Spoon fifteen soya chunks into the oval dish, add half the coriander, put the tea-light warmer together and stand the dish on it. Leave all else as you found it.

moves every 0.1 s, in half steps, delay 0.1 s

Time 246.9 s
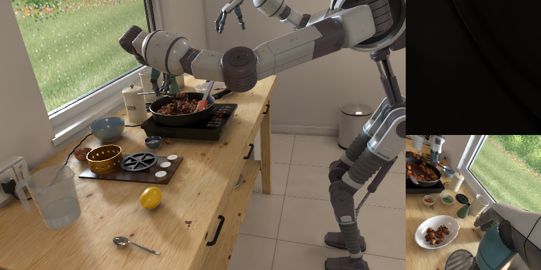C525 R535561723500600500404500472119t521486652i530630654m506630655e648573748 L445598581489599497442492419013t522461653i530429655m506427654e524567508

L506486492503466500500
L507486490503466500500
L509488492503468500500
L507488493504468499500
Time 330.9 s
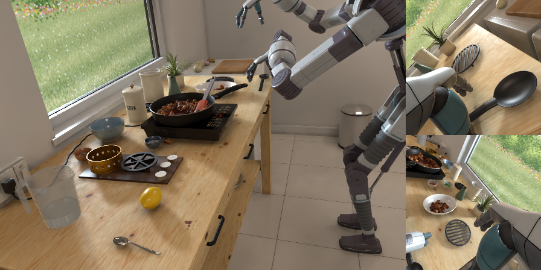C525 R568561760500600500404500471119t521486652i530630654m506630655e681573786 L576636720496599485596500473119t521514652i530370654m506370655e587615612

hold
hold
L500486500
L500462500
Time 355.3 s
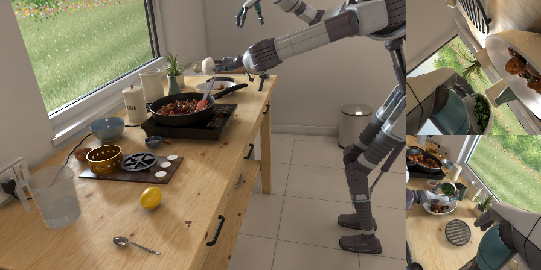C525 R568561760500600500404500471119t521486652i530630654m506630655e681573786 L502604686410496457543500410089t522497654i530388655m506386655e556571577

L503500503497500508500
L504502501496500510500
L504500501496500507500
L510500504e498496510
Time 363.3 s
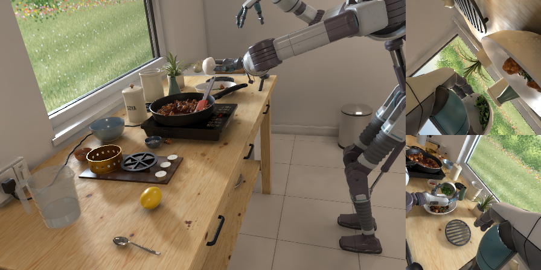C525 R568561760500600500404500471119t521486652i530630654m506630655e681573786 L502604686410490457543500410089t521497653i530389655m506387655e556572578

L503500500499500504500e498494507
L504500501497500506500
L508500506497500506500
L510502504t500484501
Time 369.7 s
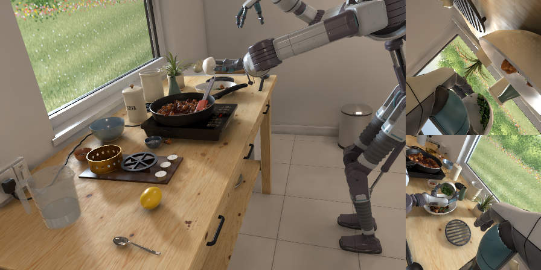C525 R568561760500600500404500471119t521486652i530630654m506630655e681573786 L503604686410486458543500410089t522497654i530389655m506387655e556572579

hold
hold
hold
hold
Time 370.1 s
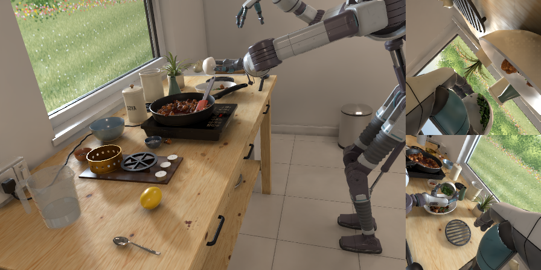C525 R568561760500600500404500471119t521486652i530630654m506630655e681573786 L503604686410486458543500410089t522497654i530389655m506387655e556572579

hold
hold
hold
hold
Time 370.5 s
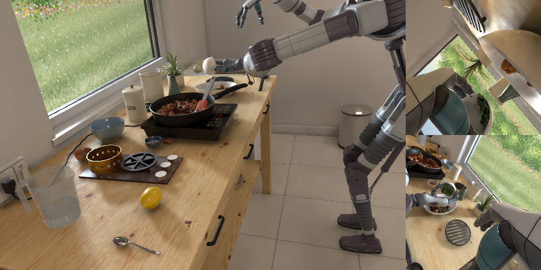C525 R568561760500600500404500471119t521486652i530630654m506630655e681573786 L503604686410486458543500410089t522497654i530389655m506387655e556572579

hold
hold
hold
hold
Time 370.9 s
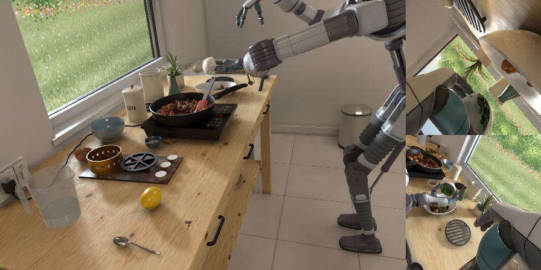C525 R568561760500600500404500471119t521486652i530630654m506630655e681573786 L503604686410486458543500410089t522497654i530389655m506387655e556572579

hold
hold
hold
hold
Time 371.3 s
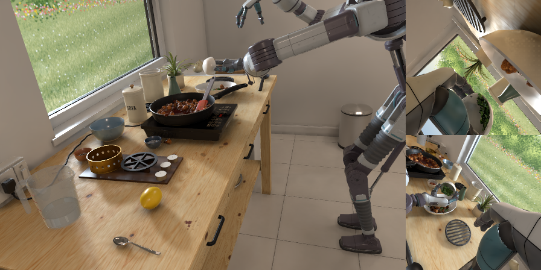C525 R568561760500600500404500471119t521486652i530630654m506630655e681573786 L503604686410486458543500410089t522497654i530389655m506387655e556572579

hold
hold
hold
hold
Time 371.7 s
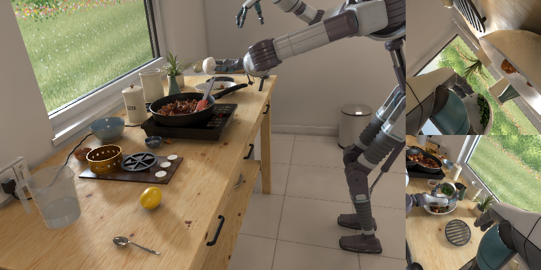C525 R568561760500600500404500471119t521486652i530630654m506630655e681573786 L503604686410486458543500410089t522497654i530389655m506387655e556572579

hold
hold
L497498497506500492500e499492496
L493498496509500483500
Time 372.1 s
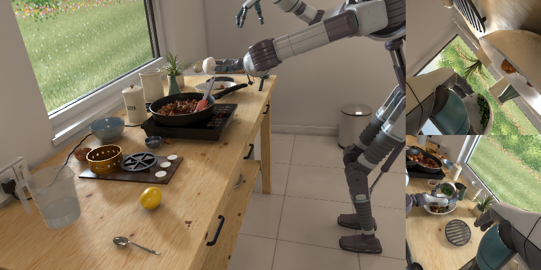C525 R568561760500600500404500471119t521486652i530630654m506630655e681573786 L503604686410487458543500410089t522497654i530389655m506387655e556571579

L489494494512500475500
L487498493513500468500
L485494493516500465500
L485494493519500465500
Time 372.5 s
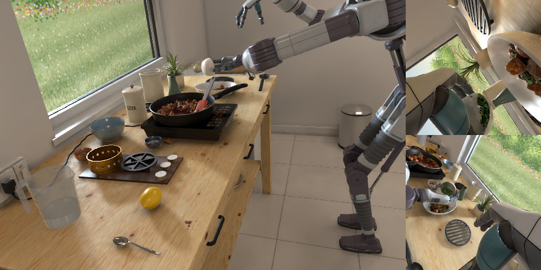C525 R568561760500600500404500471119t521486652i530630654m506630655e681573786 L500605685410508457543499410089t522497654i530389655m506387655e556570574

L485496493519500465500e498490472
L483496491518500463500
L485492493518500463500
L486494494518500463500
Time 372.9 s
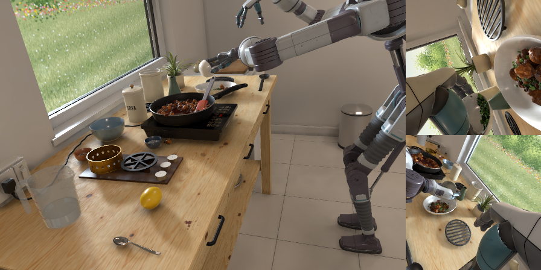C525 R568561760500600500404500471119t521486652i530630654m506630655e681573786 L497605684416537460543500410089t522497654i530389655m506387655e556568568

L485494493518500463500
L483494491519500465500
L485494493519500465500
L483496491516500465500e498488477
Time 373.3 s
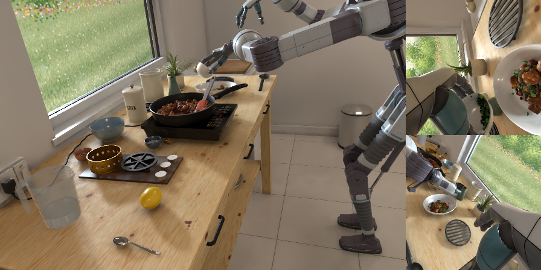C525 R568561760500600500404500471119t521486652i530630654m506630655e681573786 L495605683429562466543500410089t522497654i530389655m506387655e556568563

L483494491516500465500e497486480
L480494491518500463500e500490480
L478492488519500465500
L472492485519500465500
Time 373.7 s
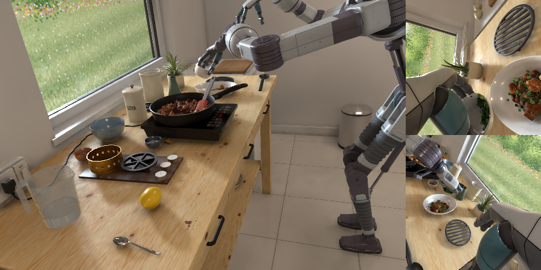C525 R568560760500600500404500471119t521486652i530630654m506630655e681573786 L492605681448581475543500410089t522497654i530389655m506387655e556565559

L468490484518500463500
L463486482518500463500
L463486482519500465500
L466490483519500465500
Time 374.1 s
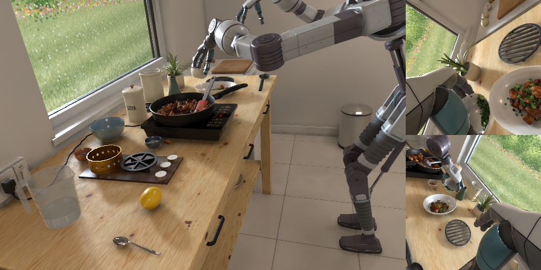C525 R568561760500600500404500471119t521486652i530630654m506630655e681573786 L486603678471594486543500410089t522497654i530389655m506387655e556565558

L466490483516498465500
L468490484515498469500
L475492488513500476500
L483496491509500483500t499484500m501506499
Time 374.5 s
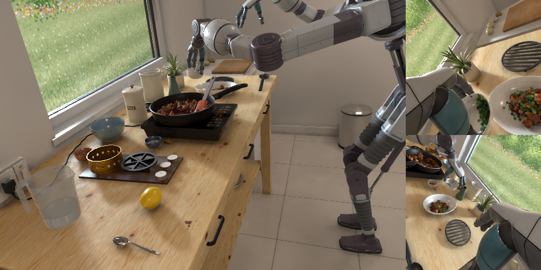C525 R568561760500600500404500471119t521486652i530630654m506630655e681573786 L480602676494600497543500410089t522497654i530389655m506387655e555565560

L492496497504500490500
hold
hold
hold
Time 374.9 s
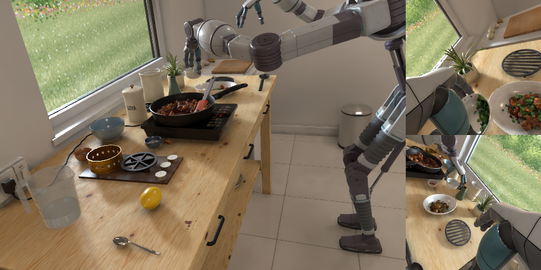C525 R568561760500600500404500471119t521486652i530630654m506630655e681573786 L479601675500600500543500410089t521497653i530389655m506387654e555565562

hold
hold
hold
hold
